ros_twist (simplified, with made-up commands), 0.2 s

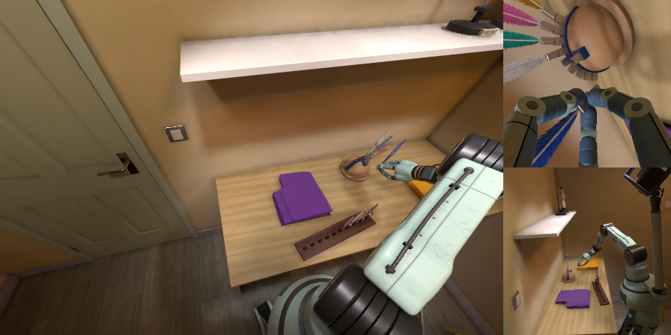R 326 -614 171, 77 -6 -64, -25 89 -38, 7, tips 0 -11 146, 8 5 147, -11 8 146. Base. Camera 42 179 834, 60 -26 -76, -40 -92 0

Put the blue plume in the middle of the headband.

twist: {linear: {x: 0.190, y: -0.085, z: 0.029}, angular: {x: -0.01, y: 0.03, z: -0.13}}
gripper: {position: 0.000}
thumb: {thumb_x: 0.000, thumb_y: -0.001, thumb_z: 0.001}
index: {index_x: -0.004, index_y: 0.002, index_z: 0.005}
middle: {middle_x: 0.000, middle_y: 0.000, middle_z: 0.000}
cmd_vel: {linear: {x: 0.000, y: 0.000}, angular: {z: 0.00}}
